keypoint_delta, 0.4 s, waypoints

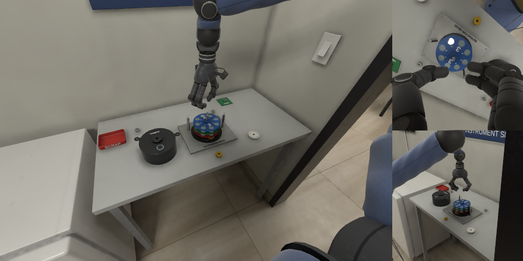R 38 377 584, 0 100 -1, -61 -1 -79, 35, tips 0 -29 158, 15 28 160, -15 28 160. Base. Head -13 43. Camera 569, 0 68 73, 100 0 0

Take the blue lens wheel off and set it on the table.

R512586507504499504499500497t500500500i500500500m500500500 B500500500
